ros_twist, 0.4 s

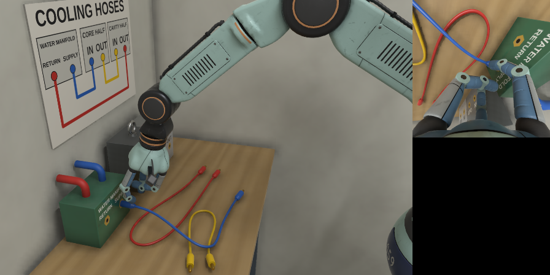R 633 -97 82, 24 -6 -97, 95 -22 25, 33, tips 0 23 116, 21 13 146, -22 13 146. Base. Camera 401 604 565, 10 -90 -41, -99 -11 0

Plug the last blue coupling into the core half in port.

twist: {linear: {x: -0.148, y: -0.071, z: 0.034}, angular: {x: -0.05, y: -0.08, z: -1.07}}
gripper: {position: 0.033}
thumb: {thumb_x: 0.000, thumb_y: 0.000, thumb_z: 0.000}
index: {index_x: 0.000, index_y: 0.000, index_z: 0.000}
middle: {middle_x: 0.000, middle_y: 0.000, middle_z: 0.000}
cmd_vel: {linear: {x: 0.000, y: 0.000}, angular: {z: 0.000}}
